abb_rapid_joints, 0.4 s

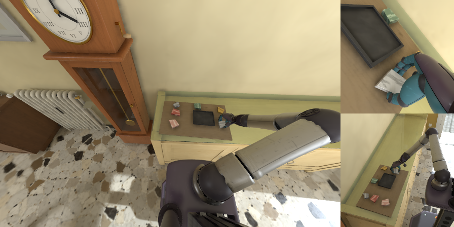R joints 63 61 29 98 43 14 -112, 499 -238 32, 0 0 -100, 94 33 0, 46, tips 15 14 124, 24 75 126, 7 75 126, -10 40 66, -22 39 59. Torso joints 846. Base. Camera 15 155 820, 58 3 -82, 5 -100 0
MoveAbsJ [62.9,61.1,28.9,98.1,43.0,14.1,-111.6], vmax, fine, tool0;
g_MoveTo 46.3;
Set_thumb [15.0,13.9,124.4];
Set_index [23.7,75.5,125.6];
Set_middle [6.5,74.8,125.6];
Set_ring [-9.8,39.8,65.6];
Set_little [-21.6,38.8,59.3];
Set_torso [846.3];
Set_base [0.0,0.0,0.0];

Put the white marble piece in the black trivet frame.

MoveAbsJ [63.1,61.1,29.0,98.2,43.0,14.0,-111.7], vmax, fine, tool0;
g_MoveTo 29.2;
Set_thumb [15.9,30.2,122.2];
Set_index [22.7,69.8,124.3];
Set_middle [6.5,69.0,123.4];
Set_ring [-9.8,39.8,61.5];
Set_little [-20.4,40.1,55.8];
Set_base [0.0,-0.1,0.0];
